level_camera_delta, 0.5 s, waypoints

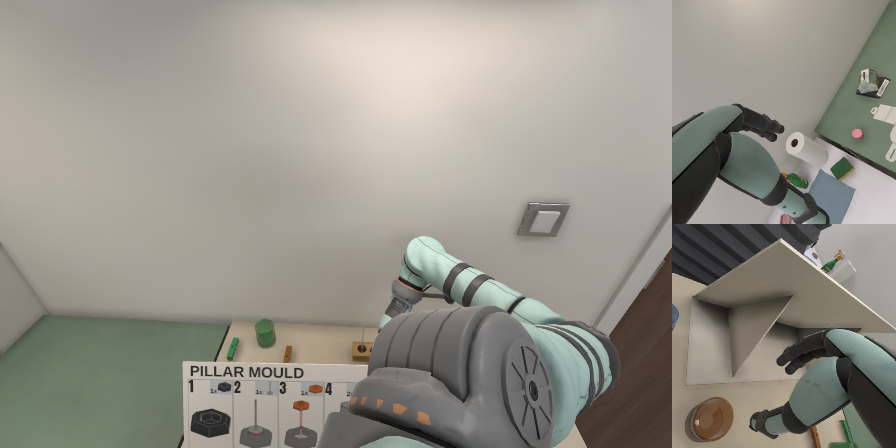R 116 598 433, 0 100 0, -71 0 -71, 53, tips 13 7 105, 20 72 105, 5 73 105. L -472 189 -399, 0 100 0, 92 0 -39, 81, tips 13 10 103, 18 -89 104, 3 -90 105. Base. Head -67 33. Camera 787, 0 55 83, 100 0 0

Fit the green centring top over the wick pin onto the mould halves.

R315510513500462501501t500499500i500499500m500500500 L499500500 B500500500 E500500
